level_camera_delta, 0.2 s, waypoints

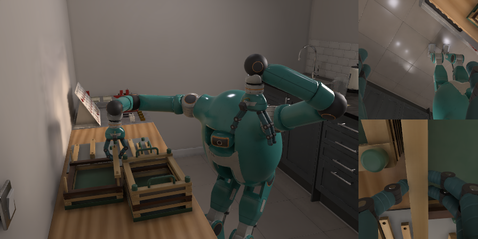R -312 617 1363, -5 100 -3, -97 -6 -23, 19, tips 0 -19 145, 12 18 146, -12 18 146. L 237 383 998, 0 100 0, -73 0 68, 126, tips 0 75 145, 12 -74 147, -12 -74 147. Base. Camera 1552, -1 31 95, 100 2 0

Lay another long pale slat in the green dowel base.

R500530500500500500485t500528485i500478491m500476489 L500500500 B500500500
